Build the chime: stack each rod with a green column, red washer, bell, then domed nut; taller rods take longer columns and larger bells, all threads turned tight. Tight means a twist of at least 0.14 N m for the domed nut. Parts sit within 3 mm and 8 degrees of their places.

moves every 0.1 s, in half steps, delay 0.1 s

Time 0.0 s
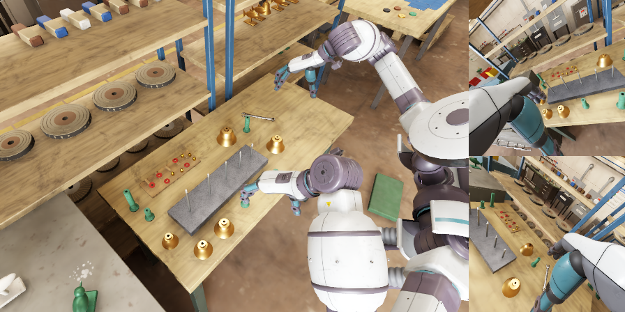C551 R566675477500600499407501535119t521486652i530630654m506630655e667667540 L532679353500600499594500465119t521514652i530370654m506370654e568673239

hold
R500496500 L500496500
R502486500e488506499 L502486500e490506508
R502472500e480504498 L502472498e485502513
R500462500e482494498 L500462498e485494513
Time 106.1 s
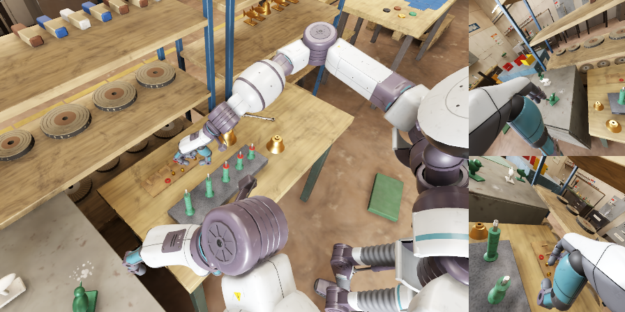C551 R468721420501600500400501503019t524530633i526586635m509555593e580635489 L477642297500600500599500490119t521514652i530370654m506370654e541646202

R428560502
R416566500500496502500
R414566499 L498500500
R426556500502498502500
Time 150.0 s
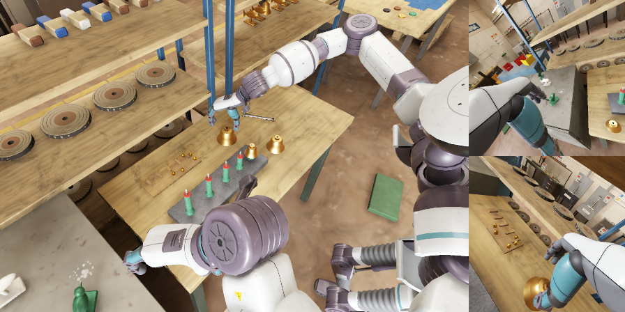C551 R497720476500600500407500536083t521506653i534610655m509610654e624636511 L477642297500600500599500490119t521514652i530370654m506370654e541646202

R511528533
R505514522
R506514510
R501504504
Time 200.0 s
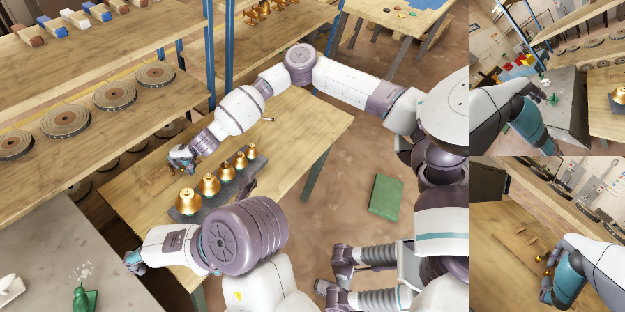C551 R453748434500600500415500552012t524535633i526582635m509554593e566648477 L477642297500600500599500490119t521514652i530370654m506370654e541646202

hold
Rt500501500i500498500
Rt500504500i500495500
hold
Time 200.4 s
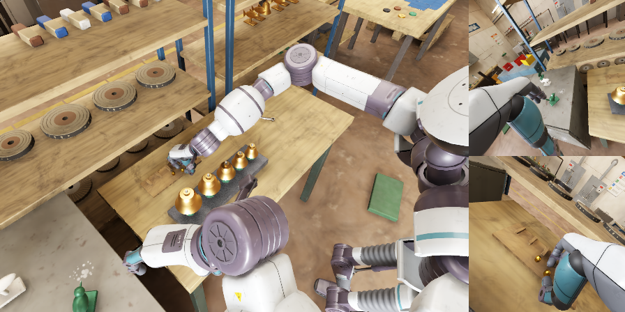C551 R453748435500600500415500553011t524536633i526581635m509554593e566648477 L477642297500600500599500490119t521514652i530370654m506370654e541646202

Ri500495500
Rt500502500i501495500
Ri501495500
Rt500503500i501495500
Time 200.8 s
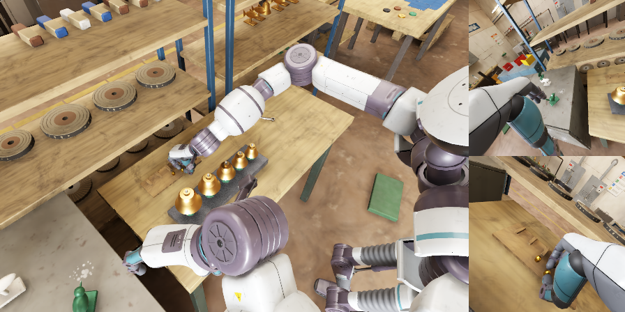C551 R453748435500600500415500553004t524540633i527574635m509554593e566648477 L477642297500600500599500490119t521514652i530370654m506370654e541646202

Rt500504500i500495500
Rt500504500i500495500
Rt500501499i500498499
Rt501504497i501496497m500500497
Rt501508496i501493495m500499496
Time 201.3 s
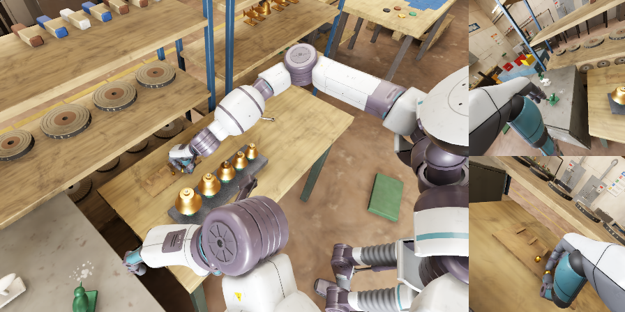C551 R453748435500600500415500553000t524541634i527570636m509554593e566648477 L477642297500600500599500490119t521514652i530370654m506370654e541646202

Rt501508496
Rt501509497i502491496m500500496
Rm500500496
Rm500500496
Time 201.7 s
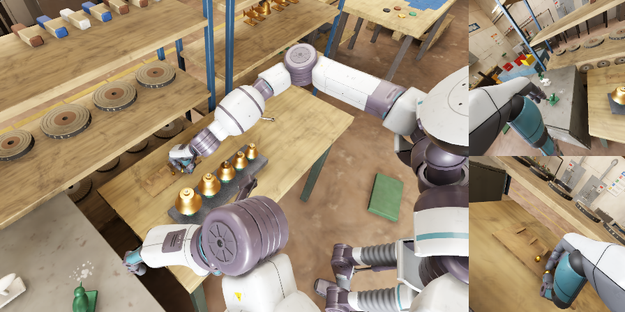C551 R453748435500600500415500553000t524542633i527570635m509554588e566648477 L477642297500600500599500490119t521514652i530370654m506370654e541646202

Rm500500496
hold
Ri501491495m500500496
R500494500
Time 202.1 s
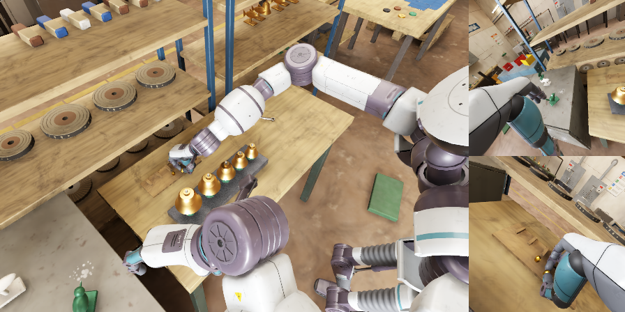C551 R453748435500600500415500553000t524543633i528570636m509554583e566648477 L478642297500600500599500490119t521514652i530370654m506370654e541646202

R500484500
R500466500m500501498
R504450501
R514430503500498500500
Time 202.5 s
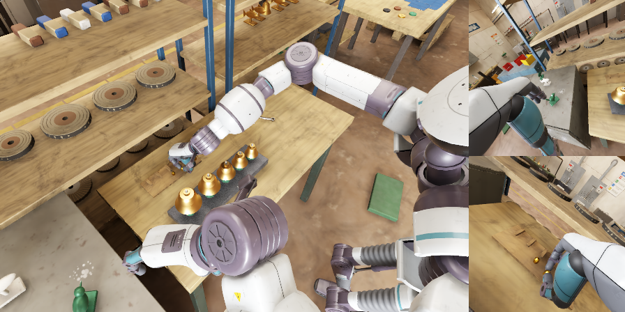C551 R453744435500600500415500553000t524543633i527570636m509554580e567646478 L477642297500600500599500490119t521514652i530370654m506370654e541646202

R527416506500496500500
R547412511500492500500e547440539
R566420515500490498500
R583438521500488498500
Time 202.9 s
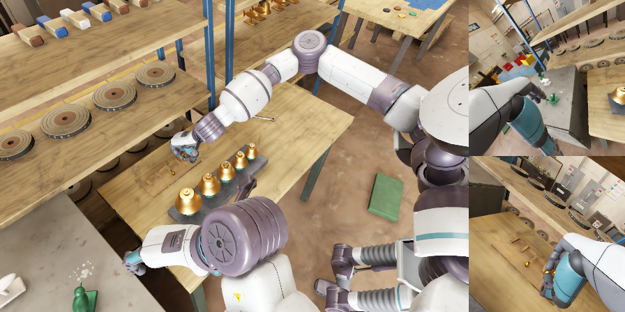C551 R459728436499600500413499550000t524543633i527570636m509555579e573636484 L477642297500600500599500490119t521514652i530370654m506370654e541646202

R593456523498486498500
R597474524498484498500
R592484521498486498500
R575496515498488498500
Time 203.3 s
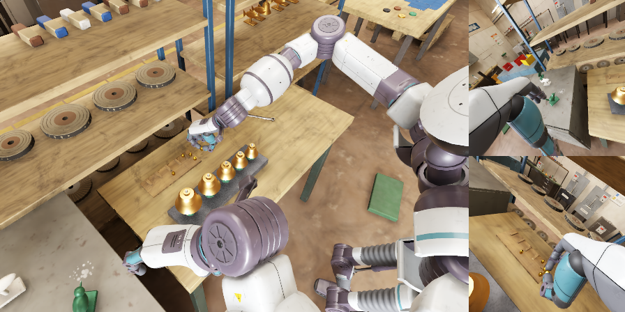C551 R477718440499600501409499541000t524543633i527570636m509555579e590630496 L477642297500600500599500490119t521514652i530370654m506370654e542646202

R559500511498490498500e552494526
R553504512500492498500
R559504513500492498500
R576504517498488498500
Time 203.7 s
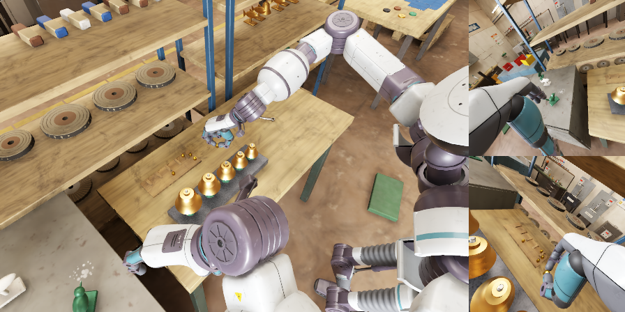C551 R491717442500600500406500534000t524543633i527570636m509555579e603629503 L477642297500600500599500490119t521514652i530370654m506370654e541646202

R593504523498484500500
R601506525500484500500e607510536
R600506522500486498500e602506529
R582504516498488498500
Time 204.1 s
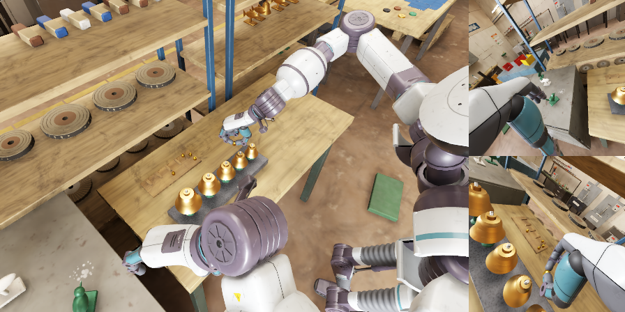C551 R510718447500600500403499525000t524543633i527570636m509555579e622632510 L477642297500600500599500490119t521514652i530370654m506370654e541646202

R566506515498490498500
R543502510498492498500
R525502506
R512502503500498498500
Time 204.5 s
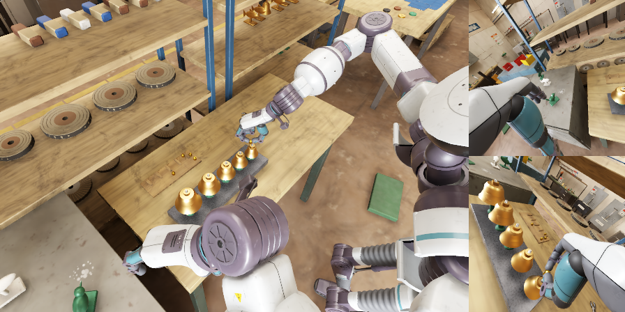C551 R524719449500600500402500517000t524543633i527570636m509555579e639634513 L478642297500600500599500490119t521514652i530370654m506370654e541646202

hold
hold
hold
hold
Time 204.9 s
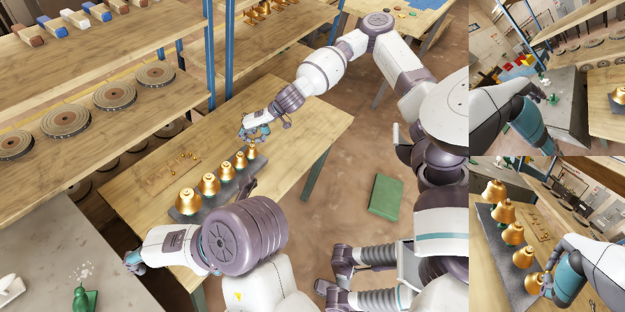C551 R526719450501600500401500516000t524543633i527570636m509555579e641634513 L477642297500600500599500490119t521514652i530370654m506370654e541646202

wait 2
R500502500
R502506500
R502510502
R500512502
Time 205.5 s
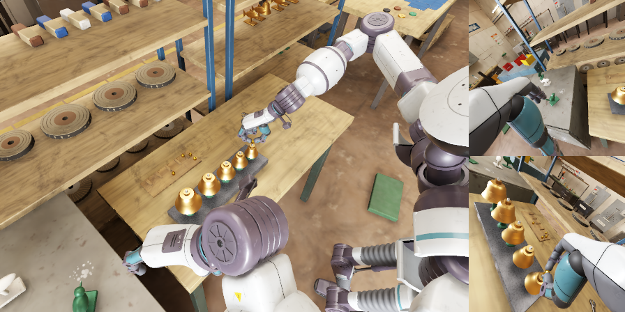C551 R526720450501600500401501516000t524543633i527570636m509555579e640635513 L477642297500600500599500490119t521514652i530370654m506370654e541646202

R500512500
R500510498
R500508500
hold
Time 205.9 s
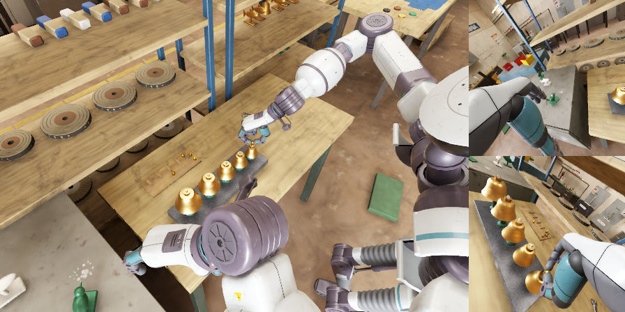C551 R526722450501600500401501517000t524543633i527570636m509555579e640636513 L477642297500600500599500490119t521514652i530370654m506370654e541646202

R500500500
hold
hold
hold
Rt500508497i502490494m500501500
